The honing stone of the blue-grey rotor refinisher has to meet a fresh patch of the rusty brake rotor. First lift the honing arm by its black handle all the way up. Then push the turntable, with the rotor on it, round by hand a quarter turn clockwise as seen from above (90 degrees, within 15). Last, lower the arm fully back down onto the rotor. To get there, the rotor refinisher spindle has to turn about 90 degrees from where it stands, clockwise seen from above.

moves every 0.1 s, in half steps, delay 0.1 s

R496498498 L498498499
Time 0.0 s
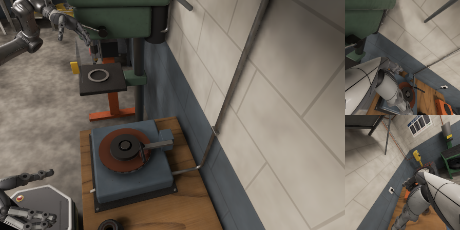C546 R438639309586538533534505406104t509490633i525612635m507613635r489613631e365634237 L406631477542539418425464444104t509510633i525388635m506387635r489387631e319674532

Lt501495501i500497499m500499500
R498498499 Lt504473505i501484493m500490499r500496499
Lt511435500i503468481m499475495r498487496
Lt517407479i503465474m499463487r495468484
Lt517415465i503475479m498461478r494468482
Lt511449469i501489489m499478485r494473479
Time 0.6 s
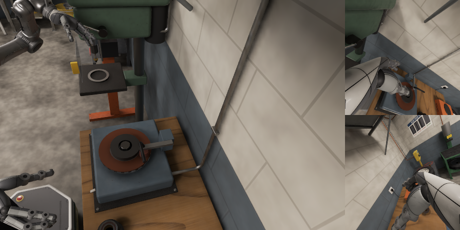C546 R438639309586538533534505406104t509490633i525612635m507613635r489613631e365634237 L406631477542539418425464444073t519449635i527358619m506362630r487371626e320674532

Li501495494m499489490r497490492
Lt502493493i499500500m500498498
Lt499505499i493522517m499520513r501514511
Lt497522497i490559529m499578518r503556522
Lt494543490i492586522m501608482r506597496
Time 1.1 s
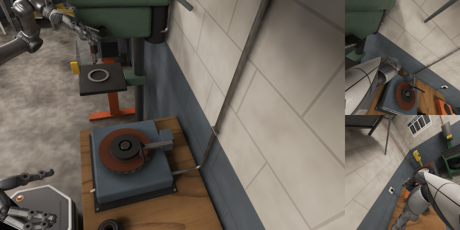C546 R438639309586538533534505406104t509490633i525612635m507613635r489613631e365634237 L406631477542539418425464444033t530398603i526354615m505343618r481350612e320674532

Lt494547484i498569507m503585451r507590454
L496498500t497530482i501544497m502536451r505550444
Lm501506478
Lt500503496m500501494r500501490
Lt500502499i500504499r500500496
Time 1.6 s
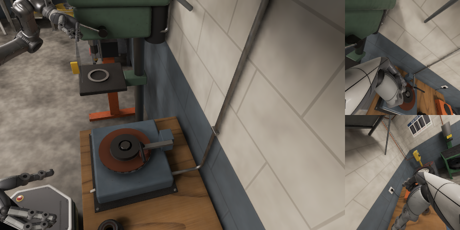C546 R438639309586538533534505406104t509490633i525612635m507613635r489613631e365634237 L406631477542539418425464444000t523450588i518445636m506453582r489457575e319674532

R496502498501496503500t501503501i500497501m500496500r500496500 L506502487t500501499m500500499
R494504495500488509500t501507501i500493501m500493500r500493500 L516504470t500501499
R493508490499482513500t502510500i500490500m500490500r500490500 L521506459504502495500
R494510489501478513500t502510500i500490499m500489500r500490500 L521504459511506490500
R493510490501472513500t501509500i500491499m500489500r500489500 L520504461515508487500
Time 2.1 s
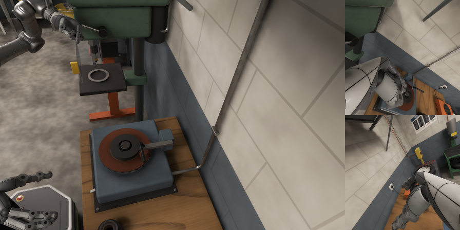C546 R437640309580544541542508410088t510499634i525602636m506604635r489604631e364646234 L409632471542540419424466444000t523452587i519448634m506453580r489457571e324673531

R492508492500468511500t501509500i500491500m500489500r500489500 L520504461518508484500
R492508494499464506500t502510500i500490500m500490500r500489500 L521508459519510482500
R494508495501462503500t502510500i500490500m500489500r500490500 L521508457520512480500
R494506493501464498500t502510500i500490500m500489500r500490500 L522512455522512479500
R496506494501464494500t502510500i500489500m500489500r500489500 L520514454522510479500
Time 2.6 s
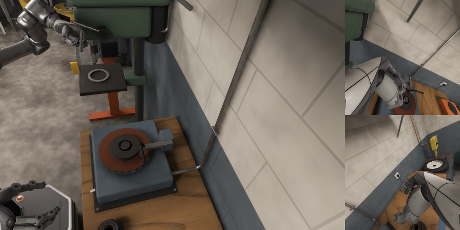C546 R436643308562549561565512425060t512512634i525589635m506588635r489589631e360665232 L415634462541547422416486448000t523452586i519448634m506453580r489457571e331675529

R497508497500464489500t502509500i500489500m500489500r500489500 L518518455522510481500
R499508497502464486500t501509500i500494500m500495500r500495500 L518520455520512480500e536530479
R503508499502466481500t501507500i500496500m500495500r500495500 L517522457520512480500
R509510500501470478500t500503500i500497500 L516526459520510480500
R514512502500472476500t500499500i500499500m500499500 L513528460522510479500
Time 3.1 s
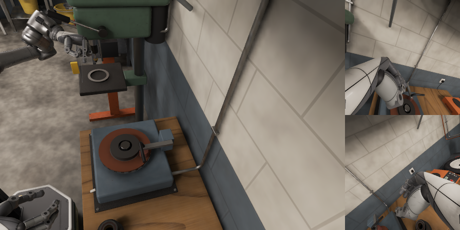C546 R435645308544544578586504449033t515526634i525576635m506575635r489576631e356687235 L421640450542555428411511456000t523452586i519448634m506453580r489457571e340680525

R517514506500474471500t500506499i500496499m500498499 L512530459522512479500
R525516513500476470500t500501500i500499500m500499500 L509530460520512480500
R534520522499480469500t500503500i500499500m500499500 L508532462520512480500
R546524534495482467500t500507498i500496499m500498499 L509534465522512481500
R556526547493484466500t500499500i500500501m500501500 L508538467522512481500
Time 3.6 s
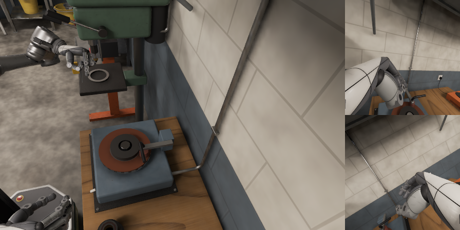C546 R442649310535535587594480471027t515529634i525573635m506572635r489573631e357706245 L425648439546561435411535471000t523452586i519448634m506453580r489457571e345688520

R562526563492488470500t500498501i500501501 L507538466520512480500
R564526577488492473500 L507536466520512480500
R561524584485496476500 L505536465522512481500
R557520589483498479500 L505538465522512479500
R551518593480500480500 L505538465521512478500
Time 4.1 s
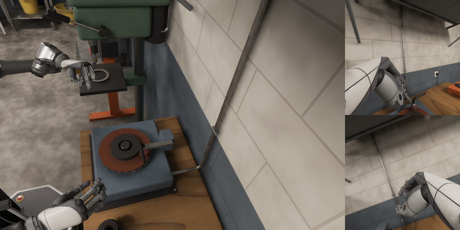C546 R459657327534535587587454484028t515529634i525572636m506573635r489573631e371716257 L428658429550565443417554489000t523452586i519448634m506453580r489457571e347697514

R547516595478502481500 L507540466520512480500
R542516598477502483500e569494546 L508540468522512481500
R538516600474502484500e570494553 L507540470522512481500
R533518602472504485500e569492557 L508542473520512480500
R528520604471506483500e563492559 L507544475520512480500
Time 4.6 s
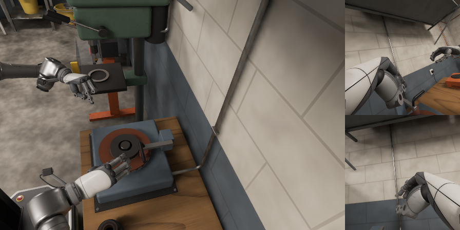C546 R473662352540546579579439496028t515529635i525573636m506573635r489573631e388715268 L431669420557566451428569510000t523452586i519448634m506453580r489457571e347705509

R521522599469506482500e556494560 L505544478519510482500
R517522591469506482500e550496560 L504542480518510484500
R511524577472506483500 L507538485517510486500
R506522564477504483500 L506534487515510485500
R504520550478504486500 L507534490511506490500
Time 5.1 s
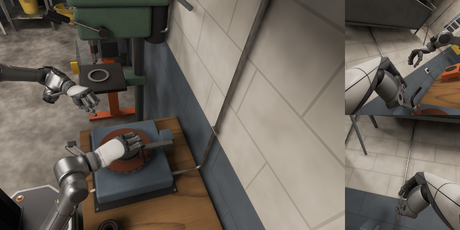C546 R480669376552558563568428511028t515529635i525573636m506573635r489573631e402714283 L434681415563565457442576530000t523452586i519448634m506453580r489457571e344711506

R502518540482504487500 L507536490
R499512526489502491500 L505528494
hold
L498502499
hold
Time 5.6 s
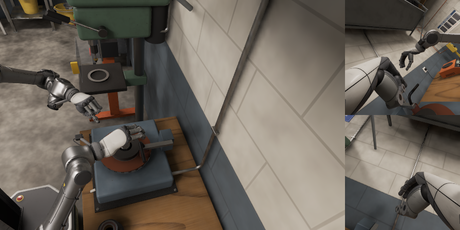C546 R481674385558560554561423519028t515529635i525573636m506573635r489573631e405714289 L436688413565564459446577535000t523452586i519448634m506453580r489457571e342715504

hold
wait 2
R496498500 L495496502
hold
R496496500
hold
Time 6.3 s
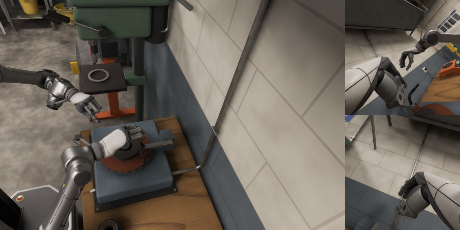C546 R481674385558560554561423519028t515529635i525573636m506573635r489573631e405714289 L436688413565564459446577535000t523452586i519448634m506453580r489457571e342715504

hold
R497500501
R497506501e501512507 L498506499e503504503
R496520500e501526507 L498520499e503518503
R497536501e501538503 L497536501e502534501
R498546499e500544500 L497548501e496546498
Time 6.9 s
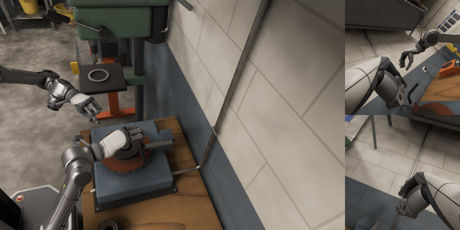C546 R481676385558560554561423519028t515529635i525573636m506573635r489573631e405717289 L436690413565564459446577535000t523452586i519448634m506453580r489457571e342717505

R498552499e497548501 L497554501e495552498
R496548500e497546501 L498548499e497548497
R496540500e501540503 L496538498e500540500
R498536499e503538503 L496536500e502538501
R498540499e503540503 L497540501e502540501
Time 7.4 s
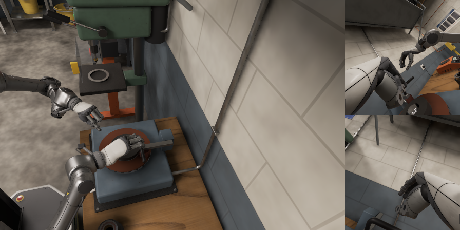C546 R481689385558560555561423519028t515529635i525573636m506573635r489573631e404729289 L436703413565564459446577535000t523452586i519448634m506453580r489457571e341729504

R497542501e503542503 L498542499e502542501
R497542501e503542503 L498540499e502542501
R497538501e503540503 L497540501e502542501
R497534501e505538502 L497536501e504538502
R496524498e509532504 L496526500e509530504
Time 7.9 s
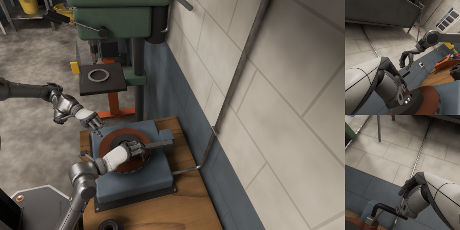C546 R481700385558560555561423519028t515529635i525573636m506573635r489573631e404740289 L436715413564564459446577535000t523452586i519448634m506453580r489457571e341741504

R496510498 Le507516503
R497500501 L498500499
hold
hold
hold
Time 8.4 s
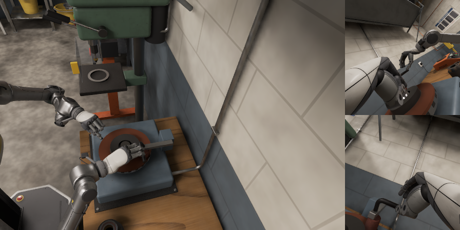C546 R481703385558560555561423519028t515529635i525573636m506573635r489573631e405744289 L436718413565564459446577535000t523452586i519448634m506453580r489457571e342745505

R511518509498500499500
R524534520t500503500i500497500m500499500r500498500
R529536524t501506500i500493500m500495500r500495500
R524528524t501506500r500495500
R518520519t501505500i500493500m500495500r500495500
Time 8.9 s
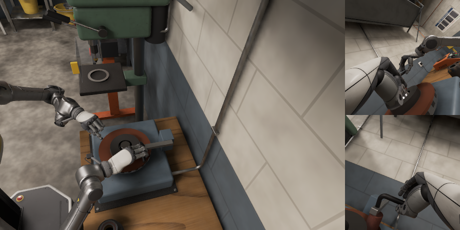C546 R485709388558561554561423520023t515531635i525570636m506572635r489571631e405746292 L436718413564564459446576535000t523452586i519448634m506453580r489457571e342745505

R511514514t501505500i500493500m500495500r500495500
R508506508t501505500i500493499m500495500r500495500
R502502505t501505500i500493499m500495500r500495500
R503490503t501505500i500494500m500495500r500495500
R505478504t501505500i500499500m500495500r500495500
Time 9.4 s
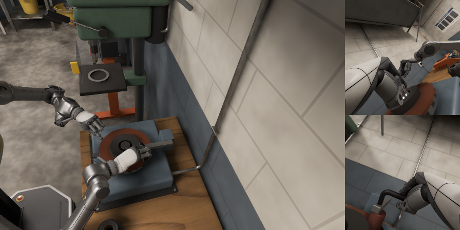C546 R489713392559560554561423520004t517540635i525559636m506563635r489562631e407746295 L436718413565564459446577535000t523452586i519448634m506453580r489457571e342745505

R509466504499502497500t500501500m500495500r500495500e519484517
R515454507i500503499m500495500r500495500e524480520
R523444508499502497500t502515496i499494499m500499499r500494500
R530440511500502496500t504529490i498487496m500497497r500495500
R542436514498504495500t505540484i496481493m500495496
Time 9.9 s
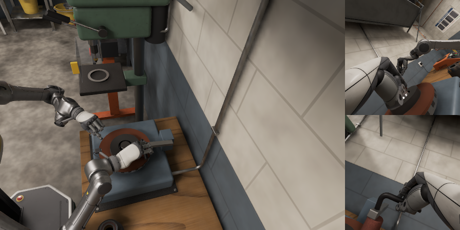C546 R492705393560560553560423520007t516533636i525557635m506556635r489555632e411742298 L436718413565564459446577535000t523452586i519448634m506453580r489457571e342745505

R551434518498504495500t505537483i496482491m500494497
R558438522499504493500t504533485e541450540
R562444523t503531486i494480490e538452543
R565448522501502494500t503530486m499499499
R568456524501504494500t503530486e536438532
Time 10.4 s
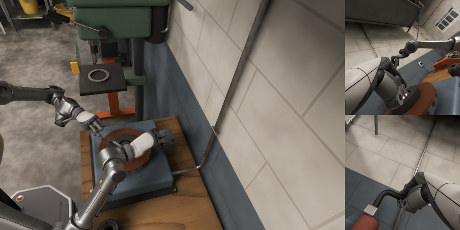C546 R508691398563559550558421519000t517543634i523554635m507552632r489552632e421730306 L436718413564564459446576535000t523452586i519448634m506453580r489457571e342745504

R570464525499504493500t503530487e534432526
R571472523499504493500t503530487i497482491e530438535 L494498499
R573482524501504494500t503530487 L496506500501500503500
R572492525501504494500t503531486 L496514498502500505500
R568500524499502493500t504534485i497485493 L497518497504500506500
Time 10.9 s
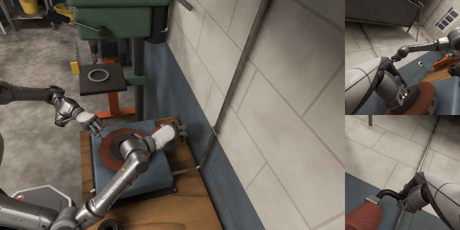C546 R531687405568556548555418517000t517541634i524552634m506551631r489552632e430713318 L436719413564566459445576535000t523452586i519448634m506453580r489457571e342745505

R566510525499502493500t504534484 L497522497506500507500
R558518522500504496500t504534484e517442549 L497524497507500510500
R551522518500504496500t504534484i498485492 L497526497507500510500
R541522516t504533484 L497526497505500509500
R534522513499502497500t504533485 L498524499505500509500
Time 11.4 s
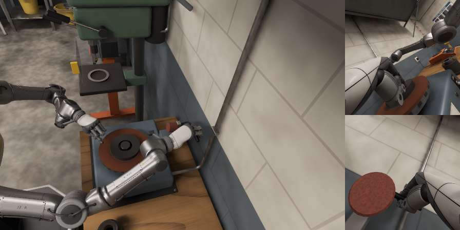C546 R547693410571553546552416517000t517542634i523552634m506551631r489552632e433704326 L436726412559572463440570538000t523452586i519448634m506453580r489457571e343743505

R524518511t504533485 L498522499505500509500
R518522508500502500500t503525490i498489495 L498520499506500507500
R505508504t501509497i499496498 L498516499504500506500
R493498501t500499500i500501500m500501500 L498512499503500503500
R487496499t500499500r500501500 L498506499
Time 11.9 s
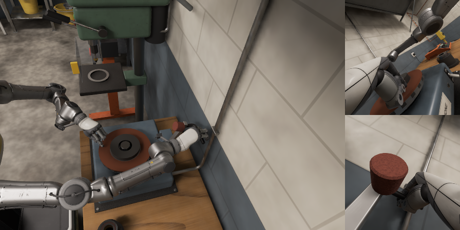C546 R554699413573551545550415516000t517542634i523552634m506551631r489552632e434696335 L436732412554577466435564541000t523452586i519448634m506453580r489457571e344742506

Rt500500499i500501500m500502500r500502500
Rt500501499i500501500m500502500
Rt500499499i500503500m500503500r500504500
Rt499495500i500509501m500508502r500508500
Rt499494500i501511501m500510503r500511500 L498498499
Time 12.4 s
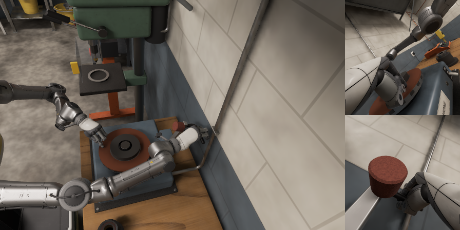C546 R554698413573552545551415516000t517538634i523554634m506555631r489555631e434696335 L436733412553577466435563541000t523452586i519448634m506453580r489457571e344742506

Rt499496500i501509501m501509503r500510500
Rt500500501i501505501m501505502
Rt500502500m501503501 L499498497
hold
Rt500501500m500501501r500501500 L496498498
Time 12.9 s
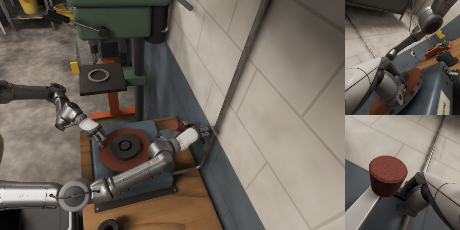C546 R554698413573552544551416516015t516534634i524566635m507565635r489566631e434696335 L436733412553577466435563541000t523452586i519448634m506453580r489457571e344742506

hold
L498506499
L498518499
L496526498501500503500
L496530500501500503500
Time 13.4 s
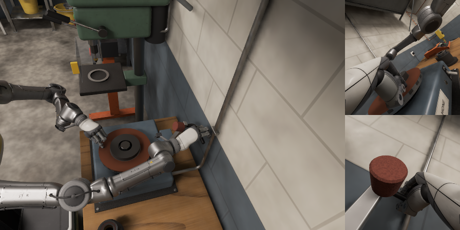C546 R554699413573552544551416516015t516535634i524566636m507566636r489567631e434696335 L436734412554577466435563541000t523452586i518448635m506453580r489457571e343743505

L500534500
L505532504i501504499
L509532509i502510497
L510532513i502512497
L512532518i502514496
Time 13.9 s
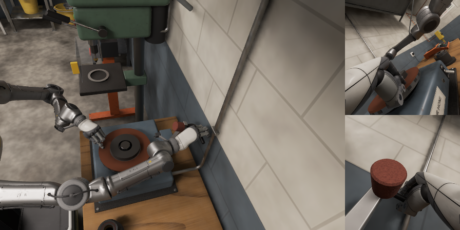C546 R553698412573552544551415516015t516535634i524566636m507566636r489567631e434696335 L434736413554576465436564542000t523452586i518439637m506453580r489457571e341744506

L513532525i502516495
L514534528
L515534531i502518494
L517534531i502520493
R502502501 L517534530i502522493
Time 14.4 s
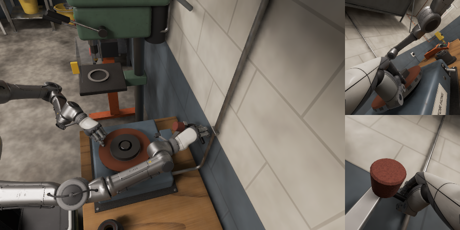C546 R553698412573552545551415516015t516535634i524566636m507566636r489567631e434695335 L435736417554576464436565542000t523452586i519437638m506453580r489457571e338742509

L517534530i501522492
L517534530i502523492
L519534530i504525491
L517534530i504526490
L518534528i501524491
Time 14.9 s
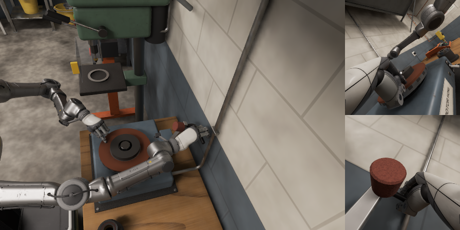C546 R553698412573552545551415516015t516535634i524566636m507566636r489567631e434696335 L437736423554576464437565542000t523452586i517439637m506453580r489457571e336739513

L518534528i505527490
L520534529i505528489
L520536529i503526490
L520536529i506528488
L520536529
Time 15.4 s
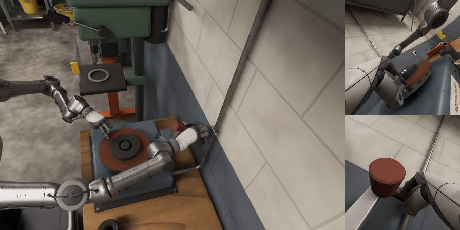C546 R553698412573552545551415516015t516535634i524566636m507566636r489567631e434696335 L440735427555576465437565542000t523452586i518443636m506453580r489457571e335736515

L520536529i507528488
L522536529
L523536528
L523536528i507527487
L523536528i507527487
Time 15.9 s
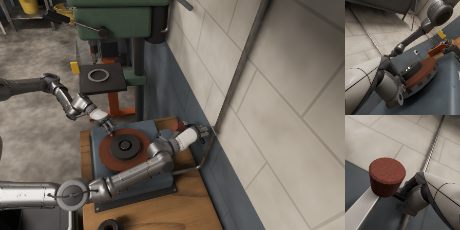C546 R553698412573552545551415516015t516535634i524566636m507566636r489567631e434696335 L444735432554576465436565542000t523452586i518445635m506453580r489457571e336732517

L524538526i507527487
L524538526i507527486
L524538526i507527486
L524536524
L526538525
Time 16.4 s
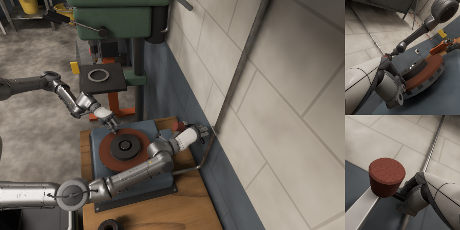C546 R553698412573552545551415516015t516535634i524566636m507566636r489567631e434696335 L448735435554576465436565542000t523452586i518448635m506453580r489457571e338729518

L527538523
L527538523
R500502504 L528538521
L528538521
L528538521i506523488
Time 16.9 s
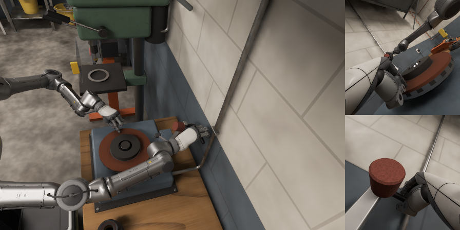C546 R553698412573552545551415516015t516535634i524566636m507566636r489567631e434695335 L454734438554576465436564542000t523452587i519451634m506453580r489457571e342725518

L529538519i506522488
L529538517
L529538517i506521488
L530540516i506520489
L530540516i505519490
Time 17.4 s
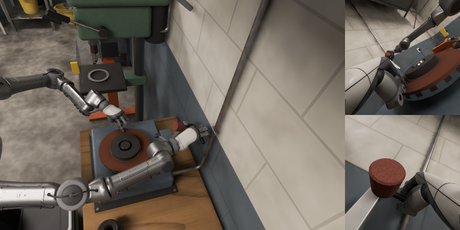C546 R553698412573552545551415516015t516535634i524566636m507566636r489567631e434695335 L459734439554577465436564542000t522453587i520454633m506453580r489457571e345723517

L531540514i505517490
L530540511i505518490
L531540509i505517490
L529540509i504515492
L529540509i504514492
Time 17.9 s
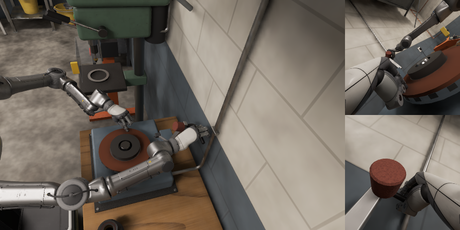C546 R553698412573552545551415516015t516535634i524566636m507566636r489567631e434695335 L465734440554577465436564542000t522453587i520456632m506453580r489457571e349721516

L527542508i503512494
L524540506i503511494
Li503510495
Li503511495
R501502503 Li502510495
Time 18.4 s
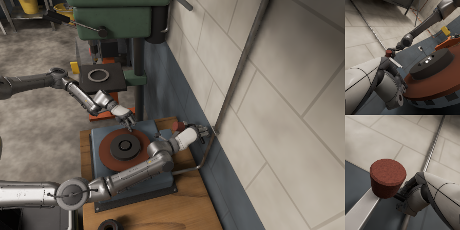C546 R553698412573552544551415516015t516535634i524566636m507566636r489567631e434695335 L469734440553577465435564542000t522453587i520455632m506453580r489457571e352720514

Li502511495
Li502510495
Li502509496
hold
Rt501504500i500496500m500496500r500497500 L503524503499498502500
